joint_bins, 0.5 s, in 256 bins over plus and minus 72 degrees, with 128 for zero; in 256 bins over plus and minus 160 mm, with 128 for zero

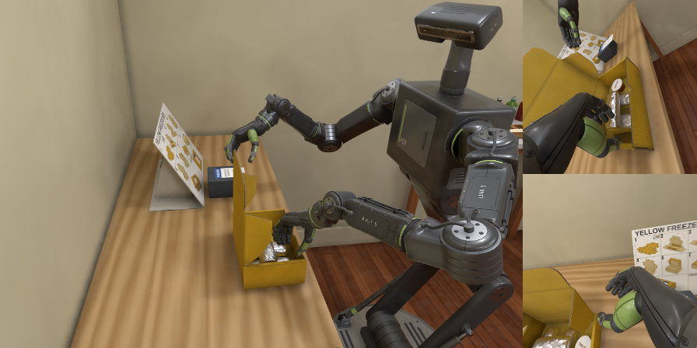R joints 32 35 -14 108 50 -72 59, 561 -185 1036, 18 69 -70, 96 -27 -3, 43, tips 15 18 125, 21 75 126, 4 75 125, -12 75 122, -28 77 109. L joints 74 53 -94 116 57 -38 7, 455 108 908, 22 1 -97, -44 90 -9, 35, tips 15 -21 124, 21 -72 125, 4 -72 125, -12 -72 122, -28 -75 109. Torso joints 453. Base. Camera 686 914 1565, -15 -87 -47, -99 16 2

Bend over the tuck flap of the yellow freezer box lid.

155 128 110 141 113 101 127 112 128 128 128 128 128 128 128 128 128 128 128 128 128 128 128 140 131 118 114 183 131 51 94 128 128 128 128 128 128 128 128 128 128 128 128 128 128 128 129 128 128 128
